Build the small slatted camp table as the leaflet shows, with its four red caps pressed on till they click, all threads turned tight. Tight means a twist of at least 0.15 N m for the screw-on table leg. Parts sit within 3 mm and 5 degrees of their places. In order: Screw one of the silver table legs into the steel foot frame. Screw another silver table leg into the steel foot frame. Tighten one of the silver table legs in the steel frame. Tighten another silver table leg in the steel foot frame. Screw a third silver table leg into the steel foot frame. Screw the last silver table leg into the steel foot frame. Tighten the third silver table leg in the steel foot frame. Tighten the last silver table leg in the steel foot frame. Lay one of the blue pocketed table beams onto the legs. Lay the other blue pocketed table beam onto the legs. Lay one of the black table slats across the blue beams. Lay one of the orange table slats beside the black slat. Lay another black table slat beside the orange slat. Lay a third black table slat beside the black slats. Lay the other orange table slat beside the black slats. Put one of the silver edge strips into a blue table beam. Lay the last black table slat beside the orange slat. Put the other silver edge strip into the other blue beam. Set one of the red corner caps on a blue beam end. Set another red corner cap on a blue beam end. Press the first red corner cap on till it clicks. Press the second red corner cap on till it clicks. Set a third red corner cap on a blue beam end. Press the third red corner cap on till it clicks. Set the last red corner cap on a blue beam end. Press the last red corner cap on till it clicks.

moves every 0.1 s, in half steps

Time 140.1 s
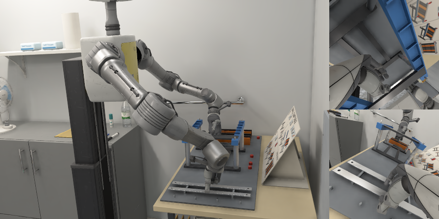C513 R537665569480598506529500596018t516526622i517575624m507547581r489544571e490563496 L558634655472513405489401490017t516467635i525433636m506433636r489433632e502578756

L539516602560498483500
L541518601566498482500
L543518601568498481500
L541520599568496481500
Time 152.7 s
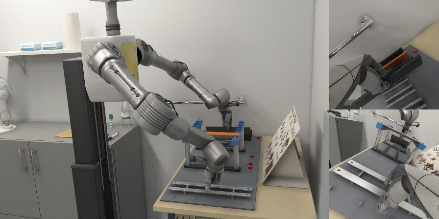C513 R537666569480598506529500596018t516526622i517575624m507547581r489544571e490563496 L587647728498599489470489405003t517459634i525440635m506440635r489440631e514559760

L484370469452502514500t501482493i498511495e482406545
L483370463450502516500t501482493e482410537
L478378454448504517500t501482493e484416529
L471398433444504516500t501483493
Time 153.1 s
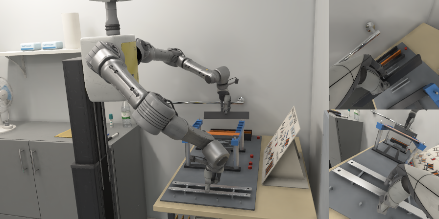C513 R537665569480598506529500596018t516526622i517575624m507547581r489544571e490563496 L583621720488589457472455415003t517459634i525440635m506440635r489440631e509541768

L463418414442504516500t501483493
L454452396445504518500t501483493
L449478385447504517500t501483494i498511496
L446500379448502515500t501483494
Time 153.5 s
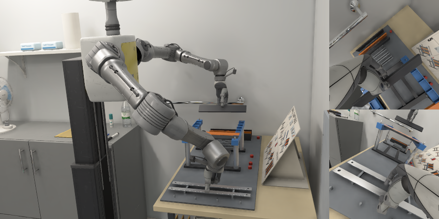C513 R537665569480598506529500596018t516526622i517575624m507547581r489544571e490563496 L574609698478564427477424440003t517459634i525440635m506440635r489440631e507537770

L446512379448502515500t500483494
L446532381448502515500t500483493m500505497
L452548388450502514500t500483493
L459560407458502512500t500483494
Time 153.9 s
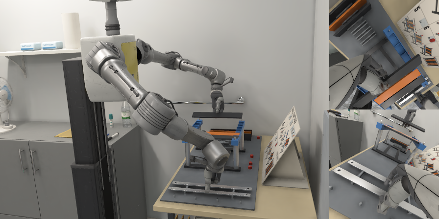C513 R537665569480598506529500596018t516526622i517575624m507547581r489544571e490563496 L564614674471532410485406471003t517459634i525440635m507440635r489440631e506550768

L469560431465502510500t500483494
L480554460479500505500t500483494
L490542484t500483494
L495524497t500483494
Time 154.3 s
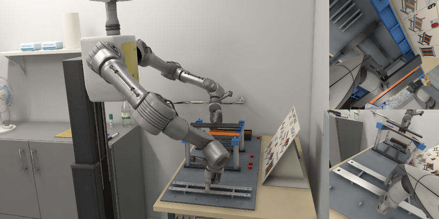C513 R537665569480598506529500596018t516526622i517575624m507547581r489544571e490563496 L560625664469516406489401487003t517459634i525440635m507440634r489440631e505563763

Lt500483494
Lt500483494
Lt500483494
Lt500483494
Lt500483494
Lt500483494
Lt500483494
Lt500483494
Lt499483494
Lt499483494
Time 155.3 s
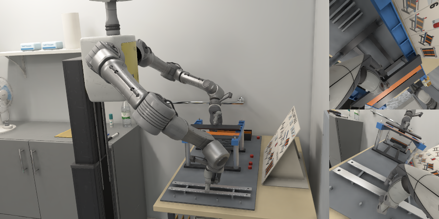C513 R537665569480598506529500596018t516526622i517575624m507547581r489544571e490563496 L559626664470516406489402487003t517459634i525440635m507440635r489440631e505564763

L498502499500498502500t499483494
L498508499t499483494
L498510499499498502500t499483494
L498510499t499483494
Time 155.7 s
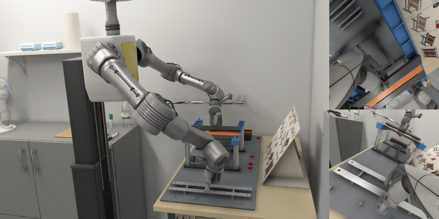C513 R537665569480598506529500596018t516526622i517575624m507547581r489544571e490563496 L560628664471515406491401487003t517459634i525440635m507440635r489440631e505565762

L498510499t499483494
L497506495t499483494
L496504493498500500500t499483494
L497508495488500503500t499483494
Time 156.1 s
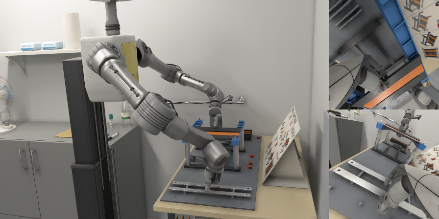C513 R537665569480598506529500596018t516526622i517575624m507547581r489544571e490563496 L559629663471515406491401488003t517459634i525440635m507440634r489440631e505567762

L498512499481500505500t499483494
L498512499481500507500t499483494m499505498
L498510500485500506500t499483494
Lt499483494
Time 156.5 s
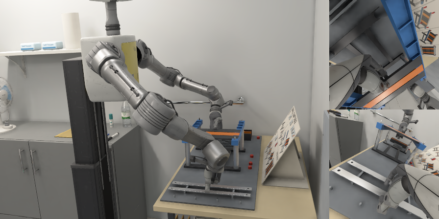C513 R537665569480598506529500596018t516526622i517575624m507547581r489544571e490563496 L560632663470500404496400501003t517459634i525440635m506440635r489440631e503572760

Lt499483494
L496498499500500500500t498483494
Lt498484494
Lt499488496i499508497m500504498
Lt500497499i500502499m500501499r500501500
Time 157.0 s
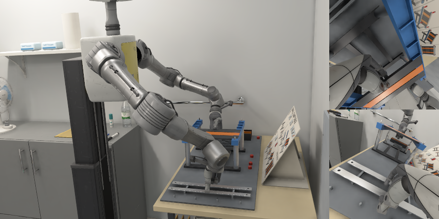C513 R537665569480598506529500596018t516526622i517575624m507547581r489544571e490563496 L559632663470500404496400501004t517459634i525440635m506440635r489440631e503572759

L498500499t500501500i500499500m500499500r500499500
hold
Li500499500m500499500r500498500
Lt500500499i500499500m500499500
L499498504t500503500i500496500m500496500r500496500
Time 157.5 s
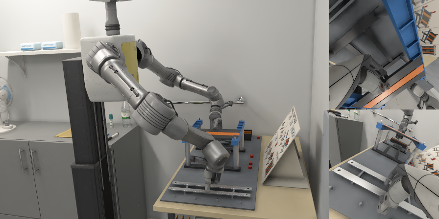C513 R537665569480598506529500596018t516526622i517575624m507547581r489544571e490563496 L559632663470500404496400501008t517462634i525438635m506438635r489438631e503573759

L507498527t499504500r500496500
L515498554504500499500
L525504576521500493500m500498500r500498500
L534510590542500488500i500499500r500498500
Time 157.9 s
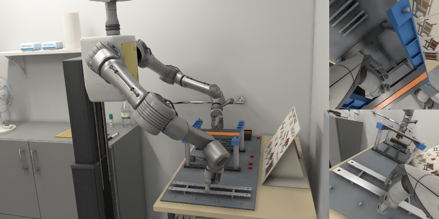C513 R537665569480598506529500596018t516526622i517575624m507547581r489544571e490563496 L564633676471510405493401491015t516465634i525434635m506434635r489434631e503569762

L538514596556498484500
L539516593561498481500m500499501
L539518593565498480500
L539520593568498481500
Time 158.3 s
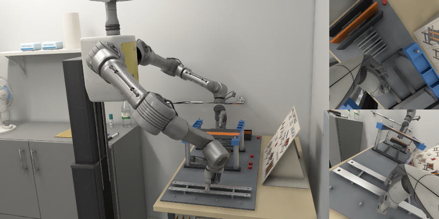C513 R537665569480598506529500596018t516526622i517575624m507547581r489544571e490563496 L572639696476553419481415450016t516465634i525434635m506433636r489433631e506557766

L539520593567498480500
L539522591567498480500
L539524591567498480500
L538524589567498480500
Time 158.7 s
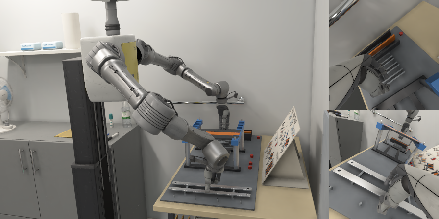C513 R537665569480598506529500596018t516526622i517575624m507547581r489544571e490563496 L581645718486587452473450418016t516465634i525434635m506433636r489433631e509555765

L538526588565498480500e525522475
L537526584563498480500
L532526572557498482500
L524526556546498485500
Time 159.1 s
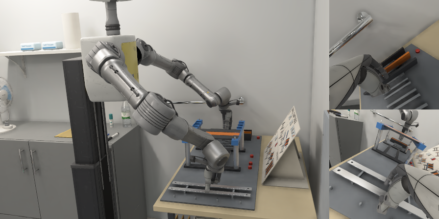C513 R537665569480598506529500596018t516526622i517575624m507547581r489544571e490563496 L589652736498600491470491405016t516465634i525433635m506433636r489433631e513560760

L515530537531500490500
L507528519517500494500
L499518506
hold
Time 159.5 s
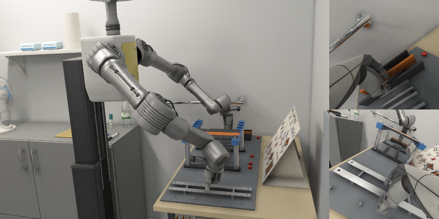C513 R537665569480598506529500596018t516526622i517575624m507547581r489544571e490563496 L591656741501600502470502405016t516465634i525434635m506433636r489433631e515565756

L498500499
hold
hold
L498500499m500501500r500499500
L498514499t501496500i500503500m500504500r500503500
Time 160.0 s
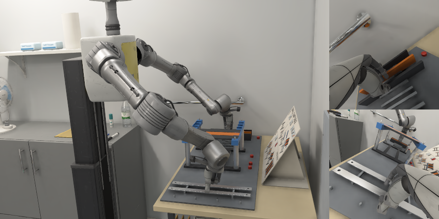C513 R537665569480598506529500596018t516526622i517575624m507547581r489544571e490563496 L591657740501600502470502405016t516465634i525434635m506434636r489433631e515566756

L498528500t501495500i500504500m500506500r500504500
L498530500498500500500i500505500m500506500
L498524500t501496500i500505500m500506499r500504500
Lt500501500i500505500m500501499r500504500
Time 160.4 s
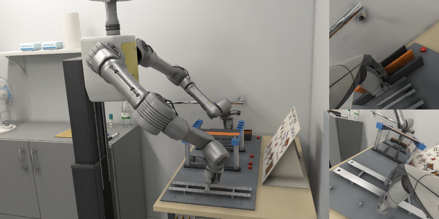C513 R537665569480598506529500596018t516526622i517575624m507547581r489544571e490563496 L591663741500600501470501404006t517461635i525439636m506440636r489438631e515569754

L498502500i500505500r500504500
Lt501495498i500502499m500502499r500505500
L498498499t502486496i499504498m500504499r500506500
Lt502479493i498508496m500506498r500502499
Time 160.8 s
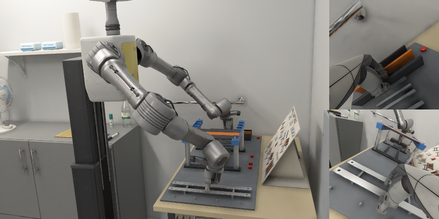C513 R537665569480598506529500596018t516526622i517575624m507547581r489544571e490563496 L591663741501600501470501405005t517461634i525441635m506440635r489441632e515569754

Lt502479493i498509496r500503499
L498494499t502480493i498510496r500505498
L498472499t502481493m500506497r500504498e508482506
L497446495496500501500t502481493e504464517
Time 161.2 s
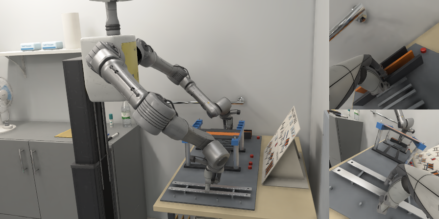C513 R537666569480598506529500596018t516526622i517575624m507547581r489544571e490563496 L591660741501600501470501405003t517460634i524440635m506441635r489441631e515568754

L491422480483500504500t502481493e497446532
L480408462467500510500t502481493r500502499
L476398450458502512500t502481493
L472394445454502515500t502481493
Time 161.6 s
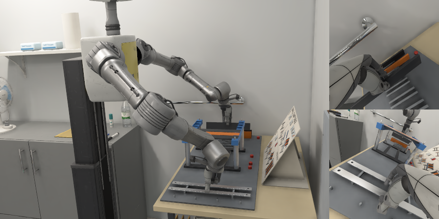C513 R537665569480598506529500596018t516526622i517575624m507547581r489544571e490563496 L587641732495597478470478407003t517460634i524440635m507441635r489442631e512555763

L472394443452502516500t502481493
L473394441450502516500t502481493e486424528
L473394441450502514500t502481493
L472398437448502515500t502481493
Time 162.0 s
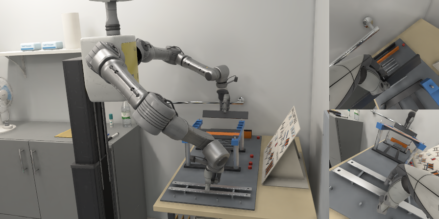C513 R537666569480598506529500596018t516526622i517575624m507547581r489544571e490564496 L581620718485584447473445421003t517460634i524440635m507441635r489442631e508540769

L467416424445504518500t501481493
L460442411441504519500t501481493
L455480400439504519500t501481493
L454514396440502517500t501481493
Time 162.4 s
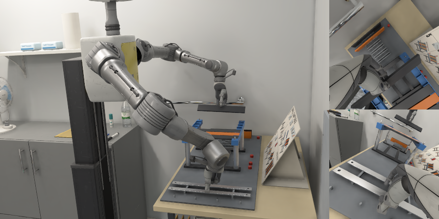C513 R537665569480598506529500596018t516526622i517575624m507547581r489544571e490563496 L573610698475553419480416450003t517460634i524440635m507441635r489442631e505535771

L456542395444502516500t501481493
L457556399450502514500t501481493
L460556413458502512500t501481493
L468550429467500510500t501481493
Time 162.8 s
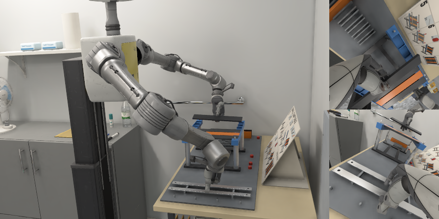C513 R537665569480598506529500596018t516526622i517575624m507547581r489544571e490563496 L565619681470525408487403478003t517460634i524440635m507441635r489442631e505551768

L480542460481500507500t501481493
L490536484492500502500t501481493
L497522497t501481493
Lt501481493
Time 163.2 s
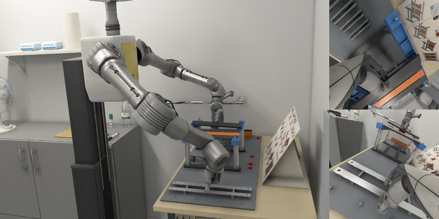C513 R537665569480598506529500596018t516526622i517575624m507547581r489544571e490563496 L563626675469516406490401487003t517460634i524440635m507441635r489442631e505559765

Lt501481493
Lt501481493
Lt501481493
Lt501481493
Lt501481493
Lt501481493
Lt501481493
Lt501481493
Lt501481493
L496502499498498499500t501481493m499506497
L496508499497498497500t501481493i499510496
